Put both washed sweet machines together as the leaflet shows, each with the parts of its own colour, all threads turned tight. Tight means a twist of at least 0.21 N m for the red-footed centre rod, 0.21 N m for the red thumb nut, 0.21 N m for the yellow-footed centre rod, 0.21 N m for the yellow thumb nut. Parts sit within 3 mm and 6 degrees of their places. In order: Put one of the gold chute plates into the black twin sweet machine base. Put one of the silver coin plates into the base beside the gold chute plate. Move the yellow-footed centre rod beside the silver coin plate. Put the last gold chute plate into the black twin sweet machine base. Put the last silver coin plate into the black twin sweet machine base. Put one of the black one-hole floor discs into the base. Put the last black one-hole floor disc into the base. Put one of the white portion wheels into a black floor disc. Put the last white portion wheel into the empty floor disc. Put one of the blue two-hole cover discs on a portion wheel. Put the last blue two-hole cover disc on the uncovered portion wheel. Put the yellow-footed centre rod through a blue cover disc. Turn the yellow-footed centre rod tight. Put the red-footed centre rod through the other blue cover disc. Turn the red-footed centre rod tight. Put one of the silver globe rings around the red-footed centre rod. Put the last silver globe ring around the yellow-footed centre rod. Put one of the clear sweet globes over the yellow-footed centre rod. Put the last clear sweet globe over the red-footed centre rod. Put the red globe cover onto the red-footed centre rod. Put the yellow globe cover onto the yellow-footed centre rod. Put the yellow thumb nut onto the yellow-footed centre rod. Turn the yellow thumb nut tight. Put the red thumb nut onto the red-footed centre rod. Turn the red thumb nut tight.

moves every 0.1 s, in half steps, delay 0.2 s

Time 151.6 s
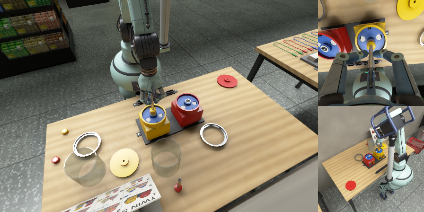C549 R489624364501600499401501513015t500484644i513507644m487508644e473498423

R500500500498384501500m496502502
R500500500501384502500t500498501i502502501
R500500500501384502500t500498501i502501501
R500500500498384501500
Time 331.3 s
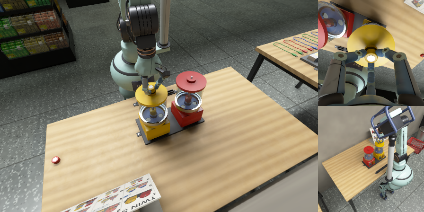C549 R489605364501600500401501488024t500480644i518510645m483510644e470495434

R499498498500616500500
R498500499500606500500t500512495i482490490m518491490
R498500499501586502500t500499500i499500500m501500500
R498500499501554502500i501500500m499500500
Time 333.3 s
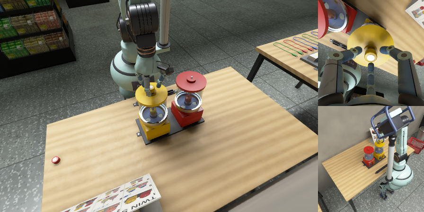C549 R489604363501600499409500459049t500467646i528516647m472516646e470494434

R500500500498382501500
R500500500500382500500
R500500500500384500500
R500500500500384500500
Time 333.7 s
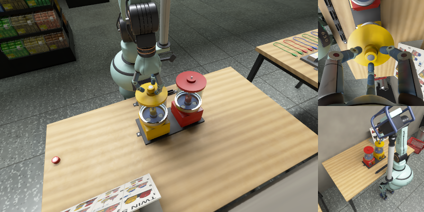C549 R489604363500600499485499401049t500467646i528516647m472516646e470494435

R500500500499382502500
R500500500498382501500
R500500500500382500500t500505500i495497500m504498500
R500500500500384500500
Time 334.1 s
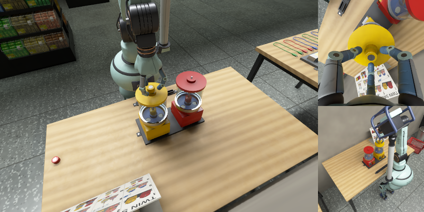C549 R489604363500600499558499419049t500467646i528516647m472516646e470494434

R500500500500384500500t500502500i498499500m501499500
R500500500498384501500t500507498i491495497m509494497
R500500500498382501500t500501500i499499500m500499500
R500500500499384502500t500506498i491495497m508496497
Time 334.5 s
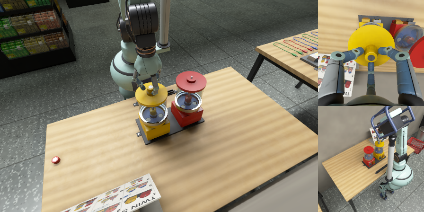C549 R489604363501600500600499505041t500472646i524514647m475514646e470494434

R500500500499384502500t500498501i503502501m498502501
R500500500500384500500i503502501
R500500500500386500500t500502501i503501501m497502502
R500500500500406500500m498501501
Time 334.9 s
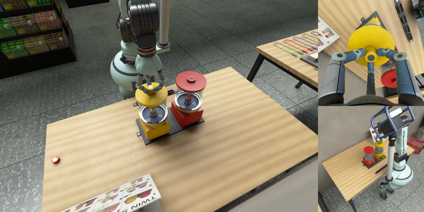C549 R489604363500600499559501581033t500475646i520512646m479512645e470494434

R500500500500434500500t500504500
R500500500500488500500t500502499i497498499m503498499
R500500500500542500500t500511495i485491493m516491493
R500500500500584500500t500521489i473484484m528484484
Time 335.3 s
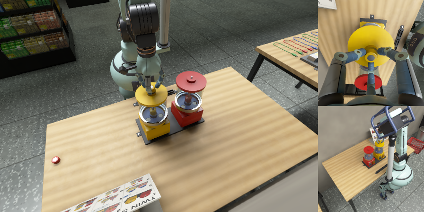C549 R489604363500600500505500600035t500477646i523513646m477514647e470495434

R500500500500606500500t500528484i467481476m533481476
R500500500500616500500m531481477
R500500500500618500500t500526485i468483477
R500500500500618500500
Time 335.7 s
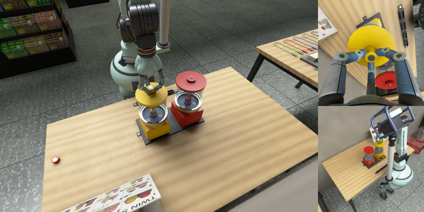C549 R489604363500600499564500577025t500480645i519510645m482511645e470495434

R500500500502618499500
R500500500502618499500
R500500500500618500500
R500498500500618500500
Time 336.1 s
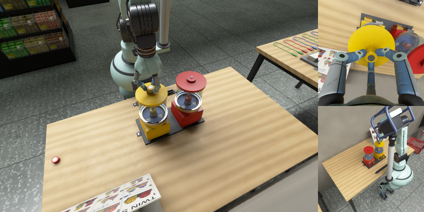C549 R489605363500600500600500499025t500480645i519510645m482511645e470495434

R500498500500616500500
R499500498500618500500
R499500498499618498500
R499500498499616498500
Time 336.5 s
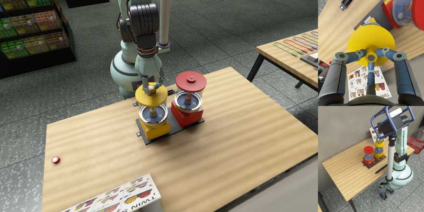C549 R489604364500600499562500421025t500480645i519510645m482511645e470495434

R499500498500618500500
R499500498502618499500
R499500498500616500500
R499498498500620500500
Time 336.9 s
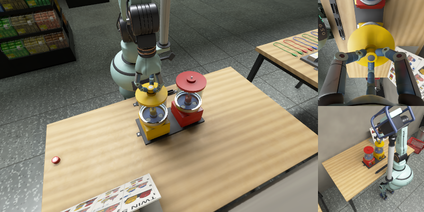C549 R489605364500600499478499402025t500480645i519510645m482511645e470495434

R499498498499618498500
R498500499499616498500
R498500499500618500500
R498500499500616500500i468484477m529481478
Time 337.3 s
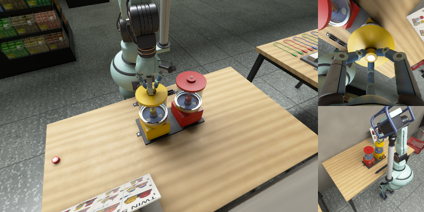C549 R489605364501600499410500456025t500480645i518510645m482510645e470495434

R498500499500616500500
R498498499502616499500
R498500501502616499500t500520489i475487485m524486485
R498500501500596500500t500507497i491495496m509495496
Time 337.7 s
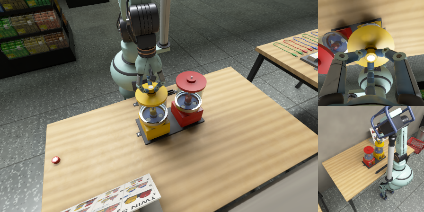C549 R489605363500600499405501531025t500480645i518510644m482510645e470495434

R498498501500572500500t500499500i501500500m500501500
R500500500500540500500t500499500i502500500m499501500
hold
R500500500500502500500
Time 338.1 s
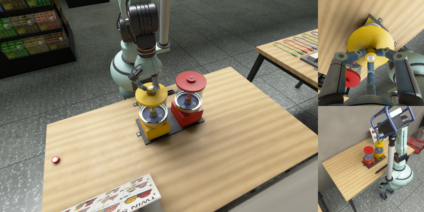C549 R489604363501600499449501586027t500478645i519510645m480510645e470495434

Ri499500500
Rt500494500i504503500m496502500
R500500500500496500500t500490501i508505501m493504501
R500500500500490500500t500490501i508505501m492505501
R500500500500470500500t500495501i505503501m495503501
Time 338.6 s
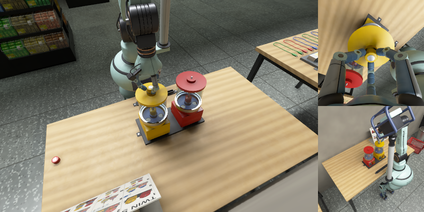C549 R489604363501600499454501589030t500477646i520511645m479512645e470495434

R500500500500444500500
R500500500500416500500
R500500500498394501500
R500500500498386501500
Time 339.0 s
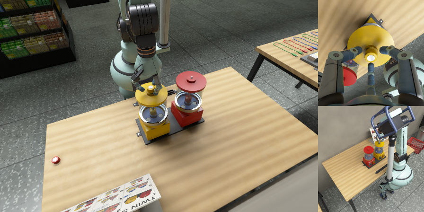C549 R489604363501600499434501575048t500467647i528516646m472516646e470495434

R500500500500384500500
R500500500500384500500
R500500500500386500500
R500500500498384501500
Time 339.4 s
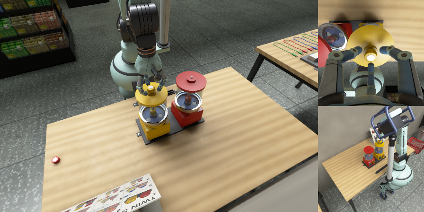C549 R489604363500600499400500501049t500467647i528516646m472516646e470495434

R500500500498384501500
R500500500500382500500
R500500500500384500500
R500500500500384500500
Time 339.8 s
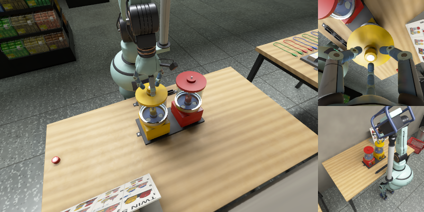C549 R489604363500600499427499431049t500467647i528516646m472516646e470494434

R500500500500382500500
R500500500498384501500
R500500500498384501500
R500500500501382502500
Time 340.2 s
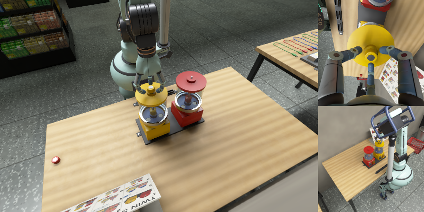C549 R489604363501600499518499402049t500467647i528516646m472516646e470495434

R500500500501382502500t500505500i496498500m504498500
R500500500500384500500
R500500500498384501500m504498500
R500500500498384501500t500504499i496498499m504498499
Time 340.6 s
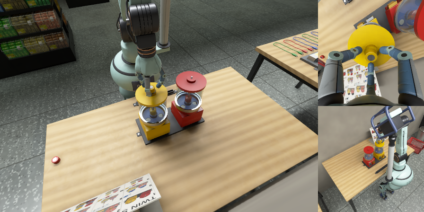C549 R489604363500600500582500442048t500468647i528516646m472516646e470495434

R500500500500382500500t500510497i489494496m511494496
R500500500500382500500t500503499i497498499m503498499
R500500500500382500500t500497501i502501502m498501502
R500500500498384501500i505502502m496503502
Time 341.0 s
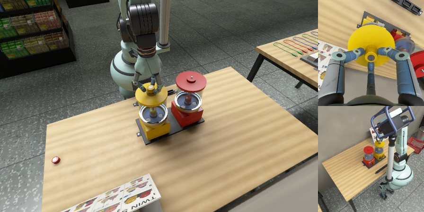C549 R489604363500600499593500537033t500476646i521512645m479512645e470495434

R500500500498386501500t500502501i499499501
R500500500500404500500i496498500
R500500500500434500500t500505500i496498500
R500500500500488500500t500501500i499500500m501499500
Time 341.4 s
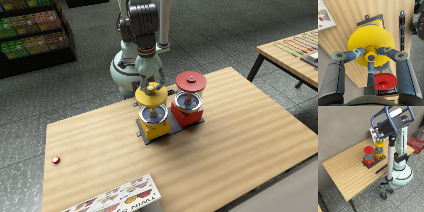C549 R489605363500600499531501595036t500474647i523513646m477513647e470495434

R500500500500542500500t500511495i486492493m516491493
R500500500500584500500t500520490i476486485m526485486
R500500500500606500500t500517492i479488488m520488489
R500498500500616500500t500518491i477487486m520488488
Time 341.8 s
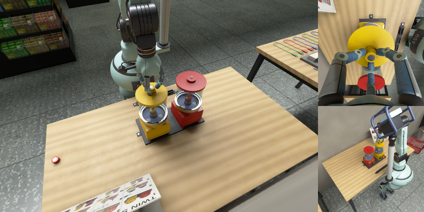C549 R489605363500600499518500598029t500478646i519511646m480512646e470495434

R500498500500618500500t500520490i474486484m522487487
R500498500502618499500t500522488i472484481m525486484
R500498500502616499500t500523487i470483479m527485482
R500498500500618500500i471483480m526485483
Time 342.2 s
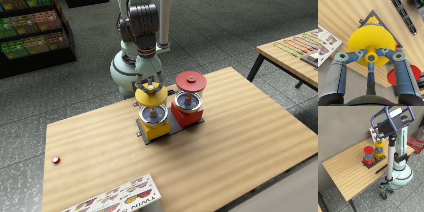C549 R489605363500600499586500551025t500480646i519511646m482510645e470495434

R500498500500618500500t500522488
R500496500502618499500m525485484
R502496499501618498500
R502496499499616498500
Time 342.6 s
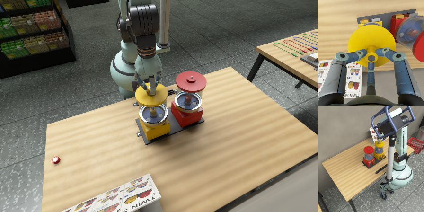C549 R489605363500600499597500477024t500481645i519510646m482510645e470495434

R502496499500618500500
R501496498500618500500
R499496498499618498500
R499496498499618498500t500521489i472484481m524487485
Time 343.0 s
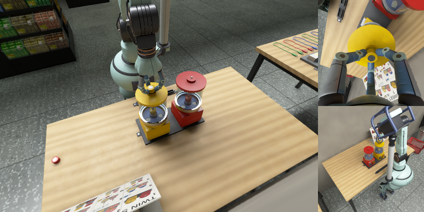C549 R489605364500600499543499410024t500481645i519510646m482510645e470495434

R499496498499618498500
R499496498500618500500
R499496498500618500500
R499496498500618500500
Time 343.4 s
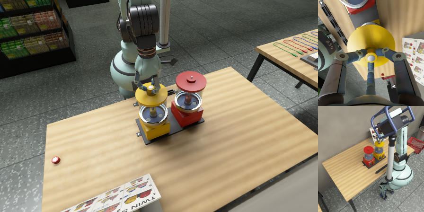C549 R489605364500600500447500415024t500480645i518510646m482510645e470495434

R499496498500618500500
R499496498500618500500
R498496499498620501500
R498496499498620501500
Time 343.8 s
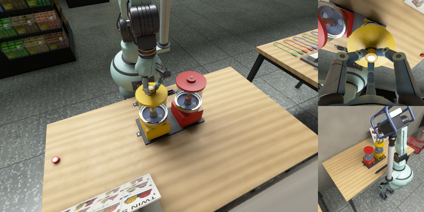C549 R489605364500600500401500487024t500480645i518510646m482510645e470495434

R498496499500614500500t500516492i479488487m519490489
R498496499500596500500t500506498i492496497m507496497
R498496499500572500500t500499500i501500500m499500500
R498496501500540500500t500497500i502501500m498501500
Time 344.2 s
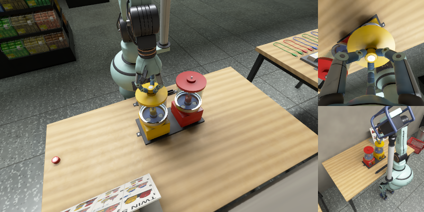C549 R489605363500600500427501568024t500480645i518510646m482510645e470495434

R498498501
hold
hold
R500500500500496500500t500494500i506503500m496503500
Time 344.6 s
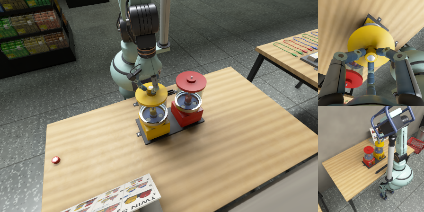C549 R489605363501600499454501589030t500477646i520511646m479511645e470495434

R500500500500490500500t500492501i507504501m492505501
R500500500500470500500m493505501
R500500500500444500500t500496500m496503501
R500500500500416500500t500498500i502501500
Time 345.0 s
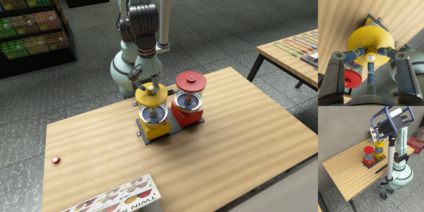C549 R489605363501600499451501587039t500472646i524514646m476514645e470495434

R500500500498394501500
R500500500498384501500i501501500
R500500500500384500500
R500500500500384500500
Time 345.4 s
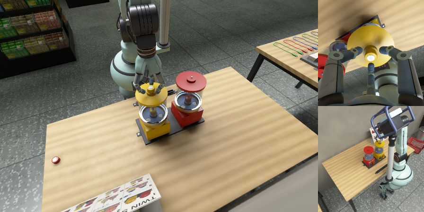C549 R489605363500600499410501544048t500468646i528515647m472516646e470495434

R500500500500384500500
R500500500500382500500
R500500500500386500500
R500500500498384501500
